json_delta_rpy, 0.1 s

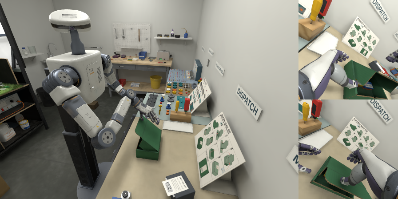R 446 47 215, 12 0 -99, 99 1 12, 65, tips 15 7 124, 21 87 125, 4 87 125, -12 88 121, -27 88 109. L 458 169 103, 25 -93 -26, -96 -28 8, 87, tips 15 4 124, 21 -98 126, 4 -97 126, -13 -98 122, -27 -95 107. Base. Camera 592 -765 812, -15 87 -47, 98 17 1

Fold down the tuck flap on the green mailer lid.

{"left": {"position": {"x": 4.9, "y": -4.0, "z": -3.2}, "rotation": {"roll": -2.6, "pitch": -0.9, "yaw": -2.9}}}
